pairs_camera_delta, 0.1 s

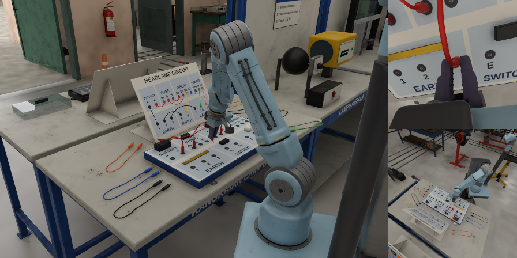R 71 24 1317, -15 82 56, 72 -30 63, 10. Base. Camera 666, 0 -90 -43

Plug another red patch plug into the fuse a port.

position x=-8 y=-5 z=+13 rotation rx=+5.9 ry=-7.5 rz=+3.8 grip=-10 | base forward=+0 left=+0 turn_left=+0.0
